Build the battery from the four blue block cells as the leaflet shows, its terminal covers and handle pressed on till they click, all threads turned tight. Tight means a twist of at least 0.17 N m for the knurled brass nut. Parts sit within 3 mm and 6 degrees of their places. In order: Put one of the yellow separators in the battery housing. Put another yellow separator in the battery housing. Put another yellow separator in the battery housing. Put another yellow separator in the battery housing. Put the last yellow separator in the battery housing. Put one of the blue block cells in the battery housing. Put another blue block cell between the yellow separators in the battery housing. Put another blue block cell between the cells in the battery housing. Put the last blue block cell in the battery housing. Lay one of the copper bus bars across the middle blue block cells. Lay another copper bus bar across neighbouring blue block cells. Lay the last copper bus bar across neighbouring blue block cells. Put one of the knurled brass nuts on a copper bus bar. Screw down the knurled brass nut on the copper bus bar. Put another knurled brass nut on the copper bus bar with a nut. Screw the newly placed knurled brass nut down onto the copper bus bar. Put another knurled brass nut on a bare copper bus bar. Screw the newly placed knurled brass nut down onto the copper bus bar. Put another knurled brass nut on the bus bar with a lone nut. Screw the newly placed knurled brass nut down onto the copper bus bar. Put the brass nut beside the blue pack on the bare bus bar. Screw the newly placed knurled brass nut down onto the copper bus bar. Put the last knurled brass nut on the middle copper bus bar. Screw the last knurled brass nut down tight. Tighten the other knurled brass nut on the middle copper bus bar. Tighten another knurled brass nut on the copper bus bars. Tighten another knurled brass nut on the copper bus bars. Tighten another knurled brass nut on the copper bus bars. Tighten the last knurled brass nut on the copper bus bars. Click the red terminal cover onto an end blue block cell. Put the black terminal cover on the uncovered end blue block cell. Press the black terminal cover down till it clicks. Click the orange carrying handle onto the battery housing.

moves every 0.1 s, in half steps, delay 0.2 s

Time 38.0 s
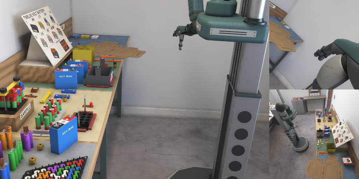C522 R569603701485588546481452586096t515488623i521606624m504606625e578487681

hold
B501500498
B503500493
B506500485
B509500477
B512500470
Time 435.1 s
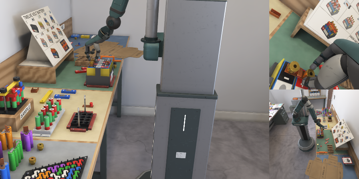C522 R448621654500600501405499532012t515527625i515563625m507545571e512489635

Rt500501500i499500500
Rt499501500i499501500m500500502
Ri499502500m499499504
Ri500502500
R501488501t499496499i500505500
R500468503
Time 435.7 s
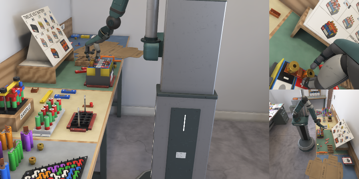C522 R448621654500600501405499532014t516526625i515566625m507544573e512489635

R505462524500506500500t500497500
R511468559500514500500
R517482590500520500500
R524494610500524500500
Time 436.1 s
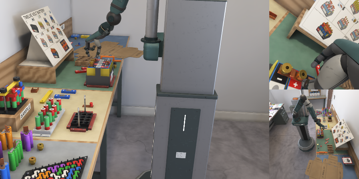C522 R449615657500600501406499535020t515523624i515571625m506544575e516486635

R534500616500528500500
R541500617500528500500
R548500619500528500500
R552504617500526500500
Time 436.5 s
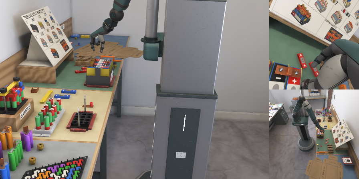C522 R454614679500600500414500552020t515523625i515571625m506544575e519486643

R558520611500526500500
R559540601500524500500
R554564586501520499500
R548586569501516499500
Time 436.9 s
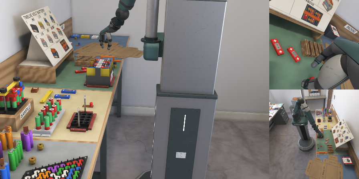C522 R464616702500600500426500567020t515523625i515571625m506544575e523488653

R540594554500512500500
R534590543501510501500
R525572532501508501500
R519554523501506501500
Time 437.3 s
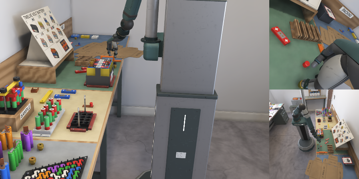C522 R472634715500600499434501575020t515523625i515571625m506544575e520500666

R513532515
hold
R503502500
R500500500500500500500
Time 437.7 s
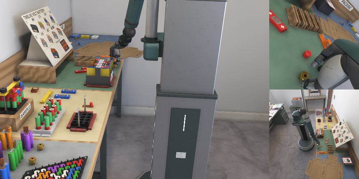C522 R476643719500600500437500577020t515523625i515571625m506544575e519509673

R500500500
hold
R500506497
R500516494
R500524494
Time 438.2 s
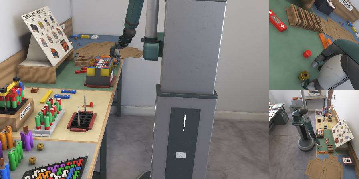C522 R476644719500600500437500577020t515523625i515571625m506544575e519510673

R501526496
R501518499
hold
hold
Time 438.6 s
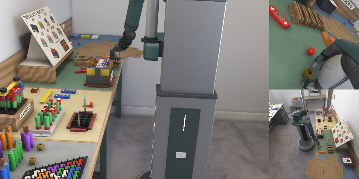C522 R476648718500600500436500577020t515523625i515571625m506544575e517513674

Rt500503500i500499500
Rt500506500i500496500
Rt500506500
Rt500506500i500496500
Rt500505500i500495500
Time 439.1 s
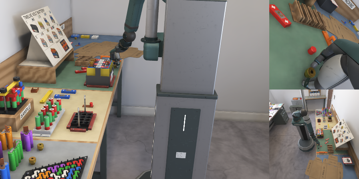C522 R476649718500600500437500577015t515526625i515569625m506544574e517514675

Rt500504500
Rt500505500i500495500
Rt500502499i500498499
Rt500505498i501495498m500500498
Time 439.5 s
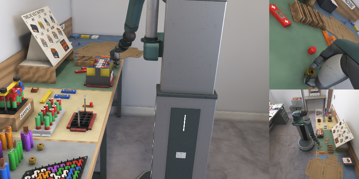C522 R476649718500600500437500577008t515531625i515565626m506544574e517514675

Rt501509497i502491497m500500497
Rt501510497i501491498
Rm500500497
Rm500500497
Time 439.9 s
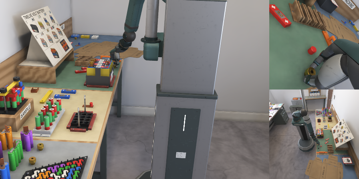C522 R476649718500600500437500577006t515532624i516564625m506544572e517514675

Ri501491497m500500497
Rm500500497
hold
R500486500m500500497
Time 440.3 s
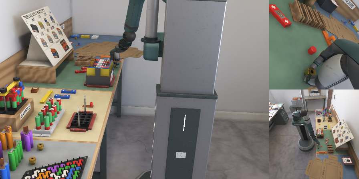C522 R476649718500600500437500577006t515533624i515563625m506544569e517514675

R499466499500498500500
R496442493m500500497
R490422488500496500500
R485408481500494500500m500501498
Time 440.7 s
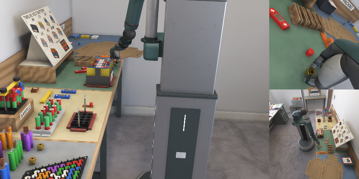C522 R476644718500600500436500577006t515533624i515563625m506544566e518511674

R481398474499494499500
R476392467499492499500
R470388461500490500500
R461400445500486500500
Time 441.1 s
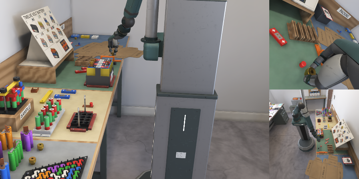C522 R472625714500600500433500574006t515533624i515563625m506545563e522497665

R451422424500482500500
R444450404499476499500
R440478392499474499500
R444498385500474500500
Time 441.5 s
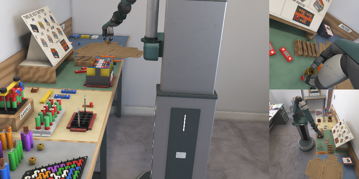C522 R464606701500600500425500566006t515533624i515563625m506545563e528484651

R448512380499474501500
R458528387499476501500
R467544401500478500500
R477548422500482500500
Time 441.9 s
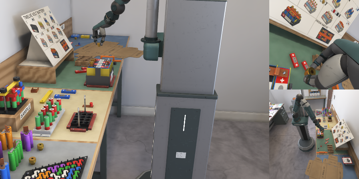C522 R453606678500600500414500551006t515533624i515563625m506545563e525481641

R484542444500488500500
R492528465499494501500
R497512483
hold
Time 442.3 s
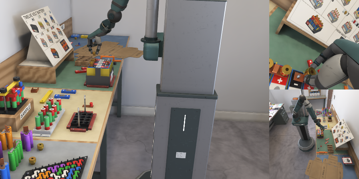C522 R449615664500600500408500540006t515533624i515563625m506545563e518485638

R500500497
hold
hold
R501508501
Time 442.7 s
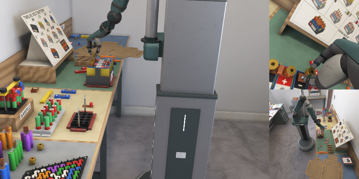C522 R449615663500600500408500540006t515533624i515563625m506545563e516486638

R502518504
R502520504
R500516503
R500512503
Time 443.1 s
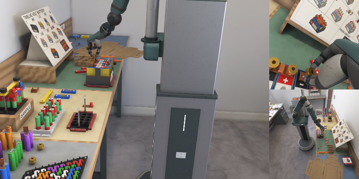C522 R449618663500600500408500540006t515533624i515563625m506545563e515487638

R501512501
hold
R500502500
hold
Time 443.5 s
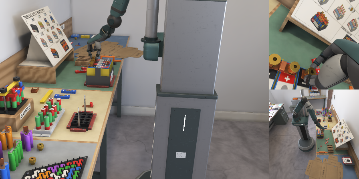C522 R449621664500600500408500540006t515533624i515564625m506545563e513489639

hold
Rt501505498i501495498m500500501
Rt500496500i500504500m500500502
Rt498495500i501505500m500500503
Rt494497500i506503500m500500503
Rt489502500i511498500
Rt487506500i512494500m500500502
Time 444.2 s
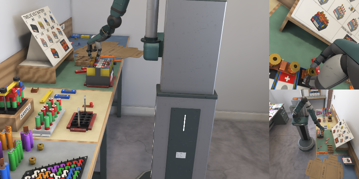C522 R449621663500600500409500540011t514530624i516567625m506545565e513489639

Rt491507500i508493500
Rt499509500i501492499m500500502
Rt506511499i496490498
Rt509512498i494489497
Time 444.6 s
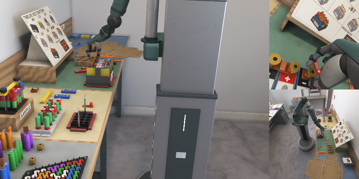C522 R449621663500600500408500540005t501533624i529563625m506545568e513489639

Rt511507499i496493498
Ri496493498
Ri496493497m500500501
Rt511508498i495493497
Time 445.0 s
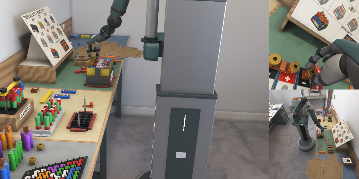C522 R449621663500600500409500540000t503538624i526558625m506545569e513489639

Rt511508497i495493497
Rt512509496i495492496
Rt512511496i496491496
Ri497490496
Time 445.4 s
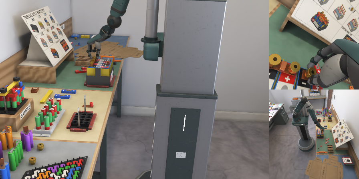C522 R449621663500600500408500540003t506535624i522561625m506545570e513489639

Rt509513496
Rt504499500i498501500
Rt503496499i498504500
Ri499505500
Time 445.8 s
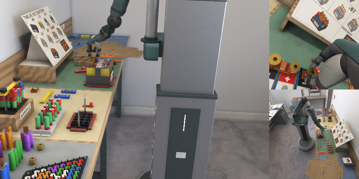C522 R449621663500600500408500540006t514533624i516563625m506545570e513489639

Rt496497500i502503500
Rt490500500i509500500
Rt486504500i513495500
Rt488507500i512493500
